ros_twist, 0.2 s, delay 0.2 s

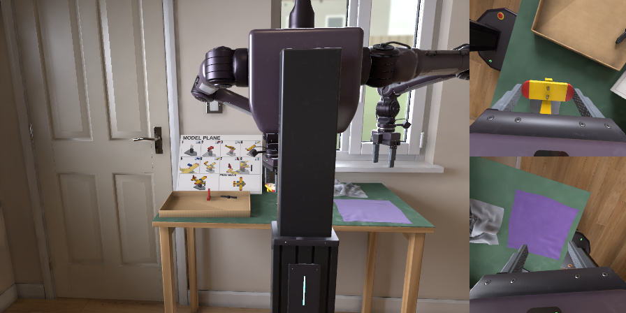R 366 -372 213, -1 0 -100, -94 -34 1, 76. L 376 57 110, 0 0 -100, 94 34 0, 97. Base. Camera -915 117 514, 97 7 -21, 7 -100 -1

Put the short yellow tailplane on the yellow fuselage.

right_twist: {linear: {x: 0.000, y: 0.000, z: 0.000}, angular: {x: 0.00, y: 0.00, z: 0.00}}
right_gripper: {position: 0.076}
left_twist: {linear: {x: -0.002, y: 0.005, z: -0.002}, angular: {x: 0.00, y: 0.00, z: 0.00}}
left_gripper: {position: 0.087}
cmd_vel: {linear: {x: 0.000, y: 0.000}, angular: {z: 0.00}}
